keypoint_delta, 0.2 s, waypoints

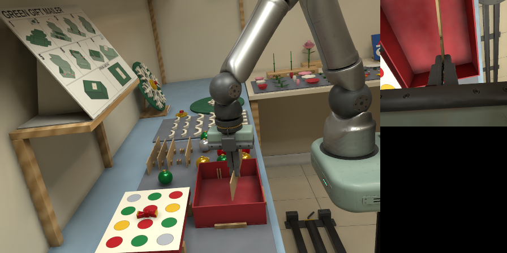R 55 428 769, 0 100 0, 97 0 -25, 2. Base. Camera 551, -5 35 94, 99 14 0

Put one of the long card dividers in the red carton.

R501509499504501499495501502 B500499500
